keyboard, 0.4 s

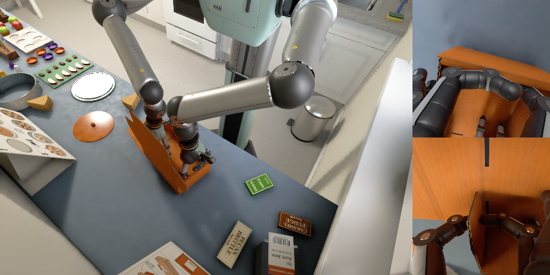R -204 786 514, -20 98 -2, 68 13 -72, 0, tips 0 -11 129, 23 85 141, 0 5 130, -23 77 145. L -18 756 397, 12 99 -7, -61 2 -79, 117, tips 0 51 144, 23 23 91, 0 -84 142, -23 -74 147. Base. Camera 1672, 2 81 58, 100 -3 0

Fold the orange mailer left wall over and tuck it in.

L> f3 x2 index 0 -4 3
